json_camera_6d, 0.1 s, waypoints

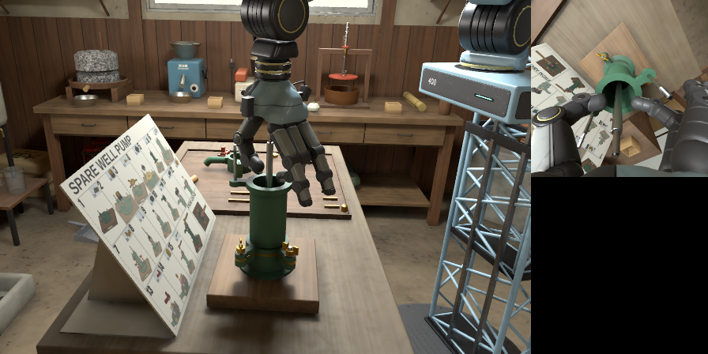R 8 -3 797, -2 92 39, 71 29 -64, 37, tips 0 -32 158, 30 109 168, 0 29 160, -30 108 169. Base. Camera 1392, 2 -93 -37
{"arm": {"position": [0.008, -0.003, 0.797], "rotation": [0.703, -0.264, 0.661, 0.711, 0.289, -0.641], "gripper": 0.037, "thumb": [0.000, -0.032, 0.158], "index": [0.030, 0.109, 0.168], "middle": [0.000, 0.029, 0.160], "ring": [-0.030, 0.108, 0.169]}, "base": [0.000, 0.000, 0.000]}

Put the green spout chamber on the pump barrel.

{"arm": {"position": [0.008, -0.003, 0.797], "rotation": [0.703, -0.268, 0.659, 0.711, 0.296, -0.638], "gripper": 0.040, "thumb": [0.000, -0.033, 0.159], "index": [0.030, 0.121, 0.160], "middle": [0.000, 0.030, 0.160], "ring": [-0.030, 0.122, 0.159]}, "base": [-0.001, 0.000, 0.000]}
